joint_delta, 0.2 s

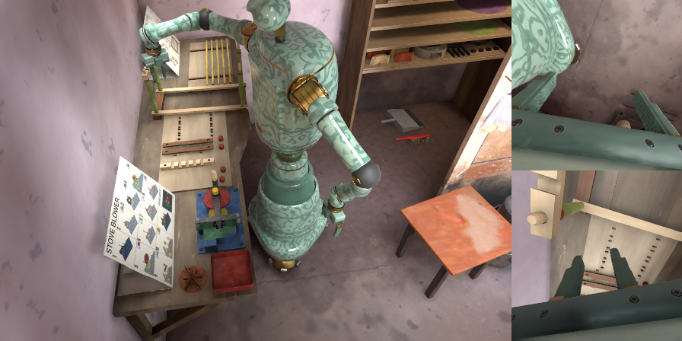R joints 85 71 -73 96 124 -117 -37, 463 -441 1067, 5 -1 -100, -99 -16 -5, 38. L joints -24 62 -67 98 -14 -36 103, -22 361 636, 6 -4 -100, 8 100 -4, 110. Torso joints 375. Base. Camera 600 1134 2020, -24 -64 -73, -92 39 -4

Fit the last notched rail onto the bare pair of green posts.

R463462500537456547476500 B500500500
